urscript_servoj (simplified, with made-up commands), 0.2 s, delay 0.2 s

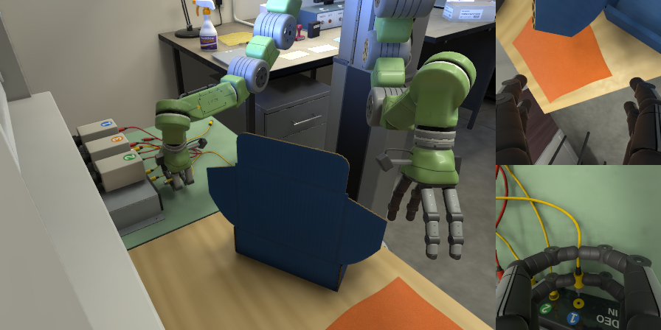R joints -22 35 11 50 115 131 61, 579 -68 22, -4 -32 -95, -2 95 -32, 0, tips 18 -6 131, 18 7 130, -18 11 129, -18 -11 129. L joints 50 -25 69 85 127 139 135, 351 519 174, 22 26 -94, -48 -81 -34, 126, tips 18 74 147, 18 -74 147, -18 -74 147, -18 74 147. Torso joints 673. Base. Camera 838 744 619, -44 -71 -55, -84 54 -2
right: servoj([-0.3904, 0.6022, 0.1933, 0.8693, 2.0134, 2.2882, 1.0631])
right: rq_move(255)
right: set_thumb([0.018, -0.006, 0.131])
right: set_index([0.018, 0.007, 0.130])
right: set_middle([-0.018, 0.011, 0.129])
right: set_ring([-0.018, -0.011, 0.129])
left: servoj([0.8733, -0.4391, 1.2007, 1.4813, 2.2125, 2.4262, 2.3647])
left: rq_move(0)
left: set_thumb([0.018, 0.074, 0.147])
left: set_index([0.018, -0.074, 0.147])
left: set_middle([-0.018, -0.074, 0.147])
left: set_ring([-0.018, 0.074, 0.147])
set_torso([0.673])
set_base([0.000, 0.000, 0.0000])

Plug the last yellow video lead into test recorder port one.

right: servoj([-0.3769, 0.6681, 0.1271, 0.8253, 2.0912, 2.1763, 1.1366])
right: set_thumb([0.018, 0.013, 0.115])
right: set_index([0.018, -0.022, 0.106])
right: set_middle([-0.018, -0.015, 0.109])
right: set_ring([-0.018, 0.016, 0.108])
left: servoj([0.8737, -0.4385, 1.2011, 1.4799, 2.2120, 2.4268, 2.3639])
set_base([0.000, 0.000, 0.0003])
